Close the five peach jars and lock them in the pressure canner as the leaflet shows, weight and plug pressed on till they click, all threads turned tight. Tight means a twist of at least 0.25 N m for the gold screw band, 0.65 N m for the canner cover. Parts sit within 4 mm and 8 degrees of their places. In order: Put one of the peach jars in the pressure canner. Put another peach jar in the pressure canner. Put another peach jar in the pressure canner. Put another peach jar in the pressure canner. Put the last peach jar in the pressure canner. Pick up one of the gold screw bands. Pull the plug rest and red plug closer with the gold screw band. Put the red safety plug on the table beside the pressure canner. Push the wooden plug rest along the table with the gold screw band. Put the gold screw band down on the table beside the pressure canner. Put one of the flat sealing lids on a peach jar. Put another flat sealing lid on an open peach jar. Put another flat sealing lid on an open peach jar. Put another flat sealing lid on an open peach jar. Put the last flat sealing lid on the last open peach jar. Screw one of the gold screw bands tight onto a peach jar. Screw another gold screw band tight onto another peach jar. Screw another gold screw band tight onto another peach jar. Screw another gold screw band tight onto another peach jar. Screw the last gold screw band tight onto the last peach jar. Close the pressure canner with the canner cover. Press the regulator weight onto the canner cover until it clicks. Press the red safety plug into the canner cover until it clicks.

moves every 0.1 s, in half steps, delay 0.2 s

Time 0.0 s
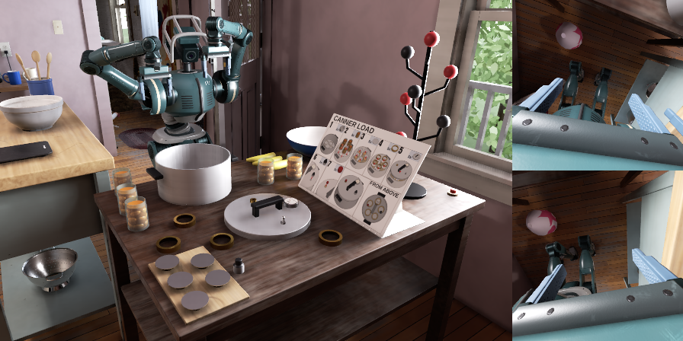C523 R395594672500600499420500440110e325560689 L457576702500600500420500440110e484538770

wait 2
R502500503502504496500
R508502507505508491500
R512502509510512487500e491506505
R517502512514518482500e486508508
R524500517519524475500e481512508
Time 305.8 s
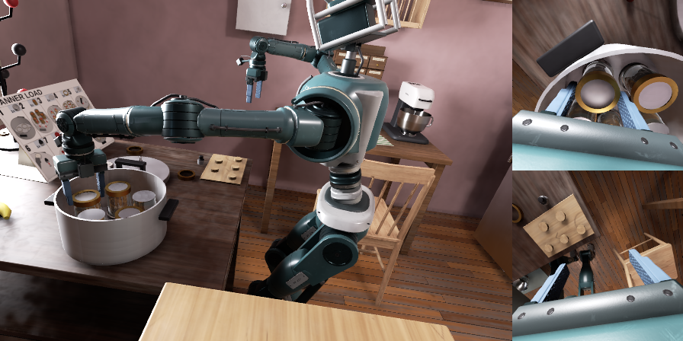C526 R505577579500600500534500594100e575529607 L399621429500600500573500568067e468551404

L500510500500586500500
L501508502500600498500
L501508502500608498500
L501508502500608498500
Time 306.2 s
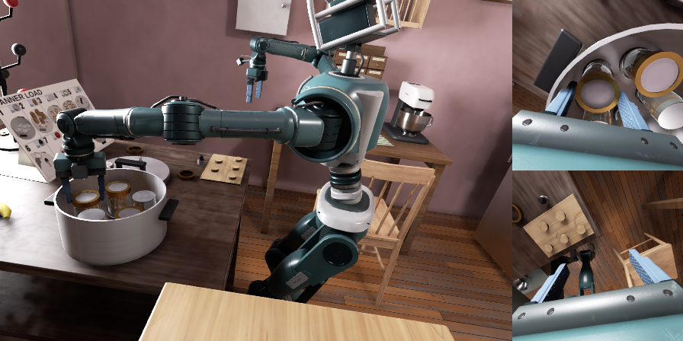C526 R506577579500600500534500594100e575529607 L399621429499600500596501527067e468552404

L501508502500608498500
L501508502500608500500
L501508502500608500500
L502508500500608498500
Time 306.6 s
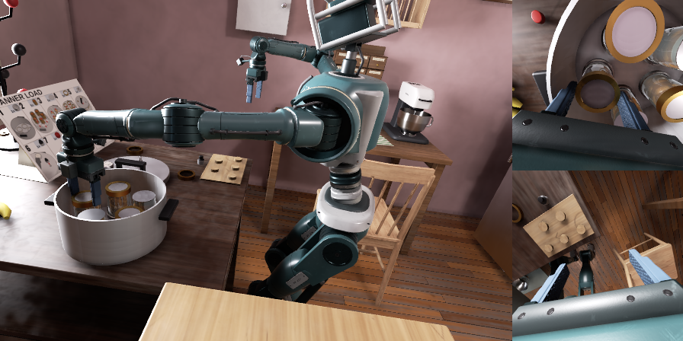C526 R505577579500600500534500594100e575529607 L399621429500600500587500451067e468553404

L502508500500608498500
L502508500500608498500
L504508501500608498500e500498502
L504508501500608500500
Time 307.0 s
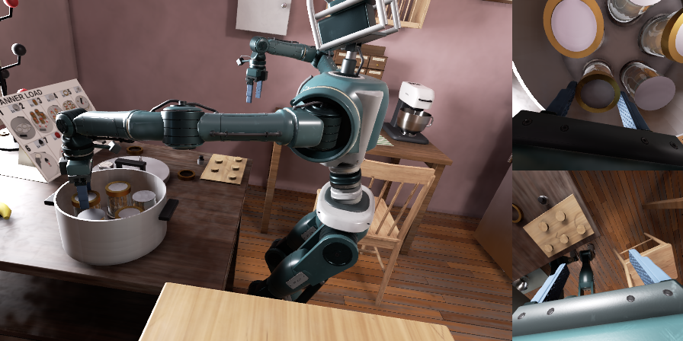C526 R505577579500600500534500594100e575529607 L399622429500600501528501404067e468554404

L504508501500608500500
L502508500499608498500
L502508500499606498500
L502508499500608498500
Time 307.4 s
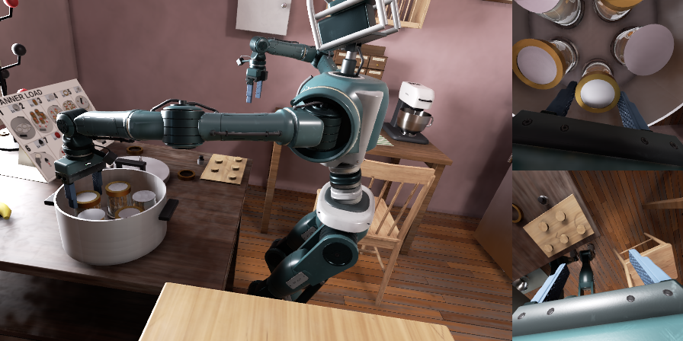C526 R505577579500600500534500594100e575529607 L399622429499600501452500412067e469553404

L502508499500608498500
L502508499500608498500
L502508499500608500500
L502508499500608500500
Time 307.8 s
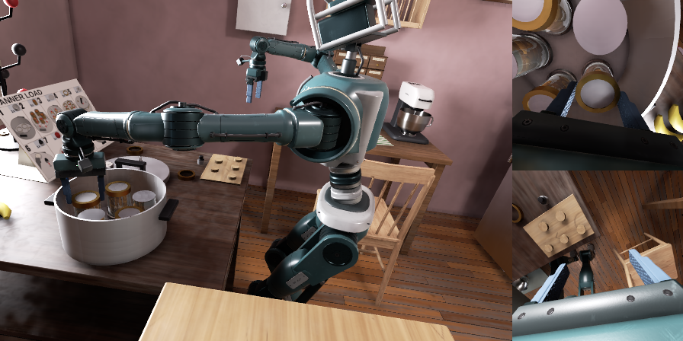C526 R505577579500600500534500594100e575529607 L399622429500600500404500471067e468554404

L502508499500606500500
L502508499499606498500
L500508498499608498500
L500508498500608498500
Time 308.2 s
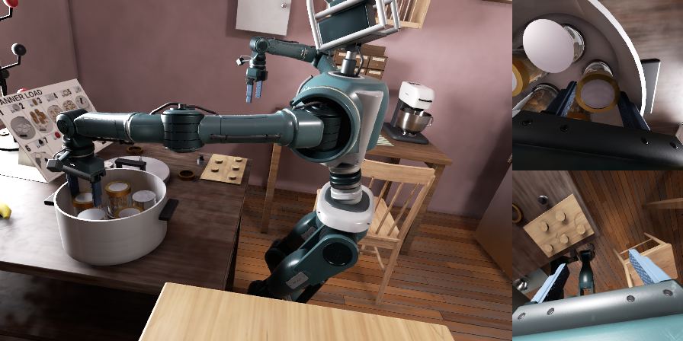C526 R505577579500600500534500594100e575529606 L399622429500600500412499547067e469555404

L502508499500608500500
L502508499500606500500
L500508498500594498500
L500508500500578498510
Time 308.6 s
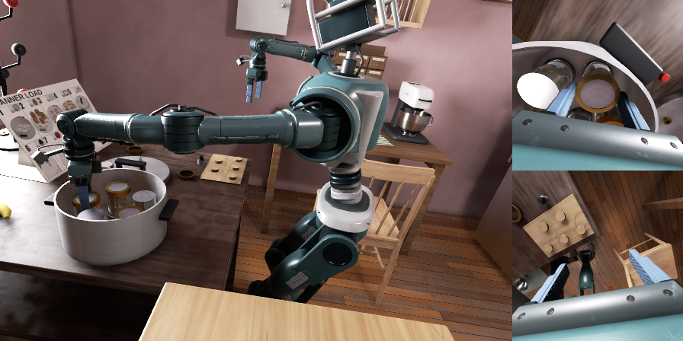C526 R505577579500600500534500594100e575529606 L399622429499600500471500596067e469556404

L502508500500546500506
L500506498500518500500
L500500498
L500496500500494500500
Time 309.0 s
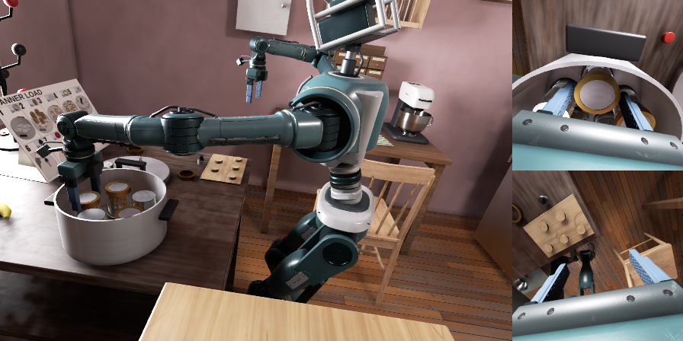C526 R505577579500600500534500594100e575529606 L399623429500600500516500599073e469557404

L500480500500468500500e498480500
L500462500500440500500e499474496
L500468502500414500500e503482497
L500490500500400500475
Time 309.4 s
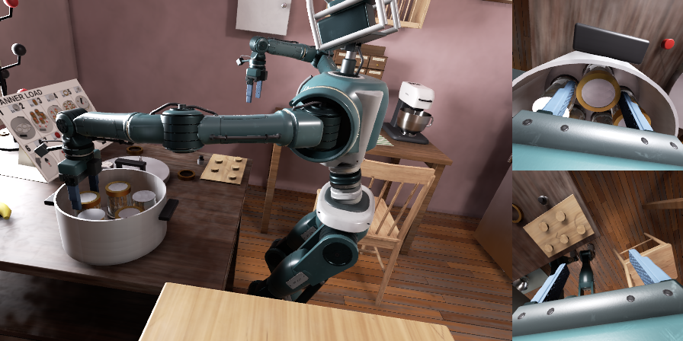C526 R505577579500600500534500594100e575529606 L399620429500600500501500600073e469555404

L500500500500394500500
L500502500500392500500
L500500500500392500500
L500500500500394500500
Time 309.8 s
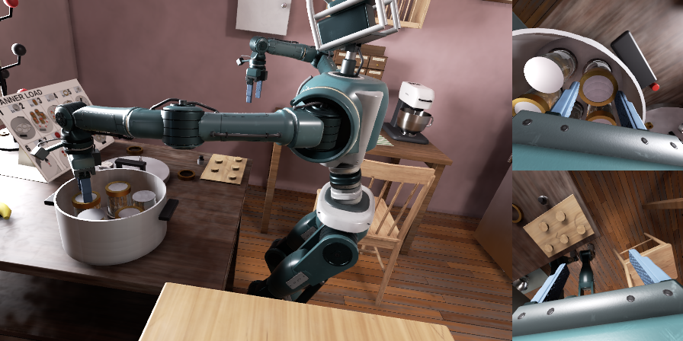C526 R505577579500600500534500594100e575529606 L399618429500600500434500575055e469553403

L500500500500404500500
L500502500500422500500
L500514500500454500500
L502524500500488500500
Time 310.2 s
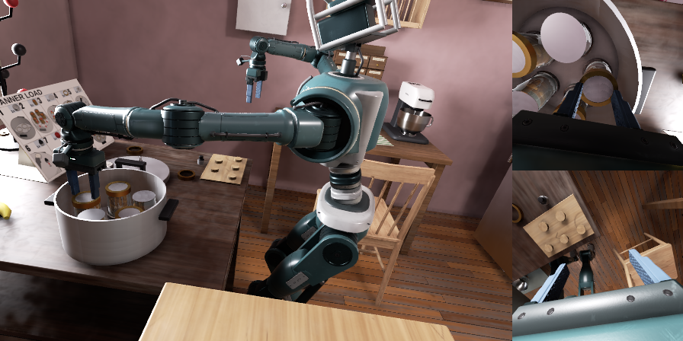C526 R505577579500600500534500594100e575529607 L399618429500600500401500513048e469553403

L500524500500528500500
L500524500498562500500
L500532500498588500500
L500538500500604498500
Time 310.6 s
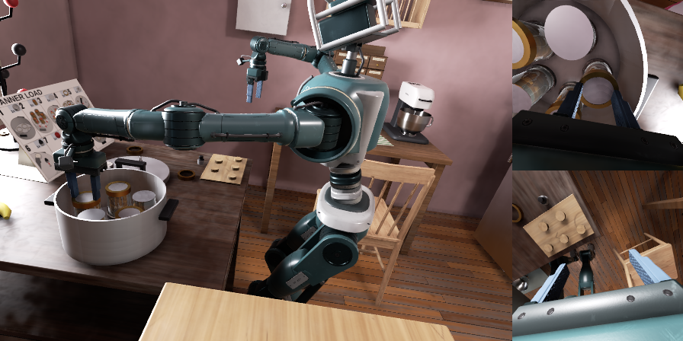C526 R506577579500600500534500594100e575529606 L399619429500600500401500513048e469554403

L500546500500610498500
L502550500499612498500
L502552500499612498500
L502552500500610498500e498516501
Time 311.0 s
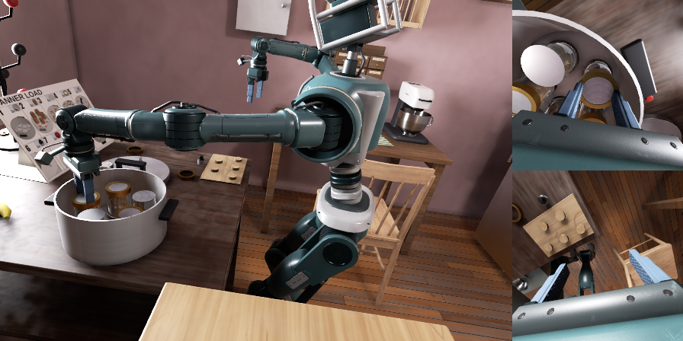C526 R506577579500600500534500594100e575529607 L399619429499600500434499575048e468555404

L502552499499600496500
L503550497499586496500
L505550497499554496500
L505550497499524498500
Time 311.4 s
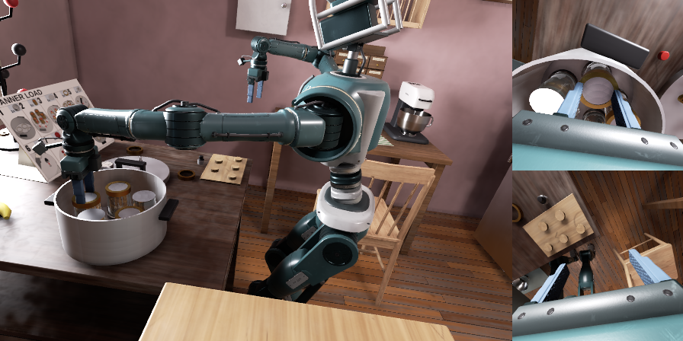C526 R506577579500600500534500594100e575529607 L398619429499600500499500600048e468555405

hold
hold
L502534499
L502518499499508496500
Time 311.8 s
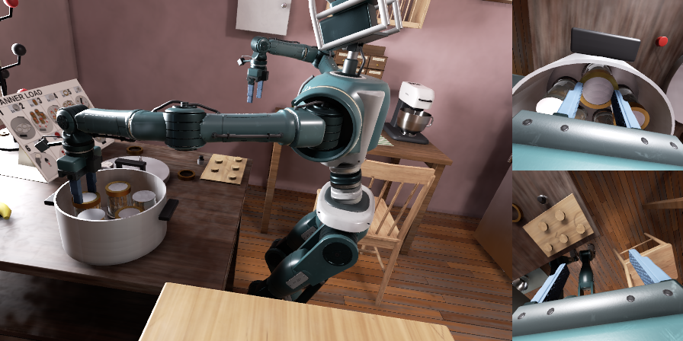C526 R506577579500600500534500594100e575529607 L398619429498600501513500599048e468555404

L502502499
L500486500
L500458500
L501432504500502500536
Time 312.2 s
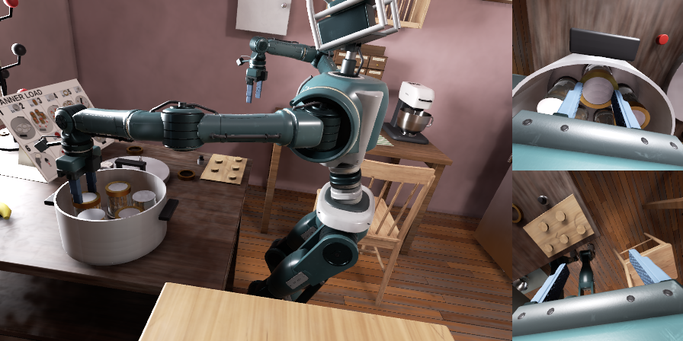C526 R505577579500600500534500594100e575529607 L398619429500600500515500599048e468554404

L509412515500490500500
L516408533500474500500
L533440564500450500500
L549484591500430500500
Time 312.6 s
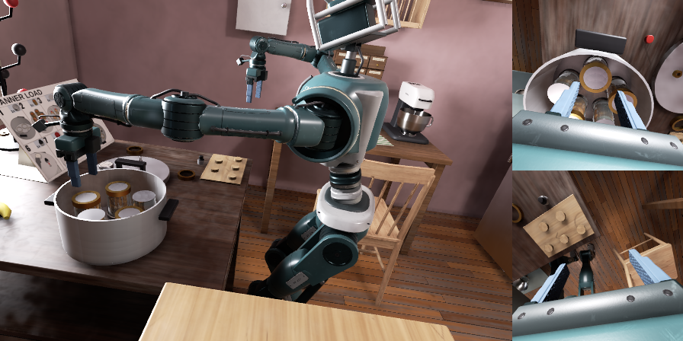C526 R505577579500600500534500594100e575529606 L400604431500600500510500599064e469548403

L556514603500420500500
L556524605500418500500e495496521
L558528605500416498500e492496533
L556526605500416498500
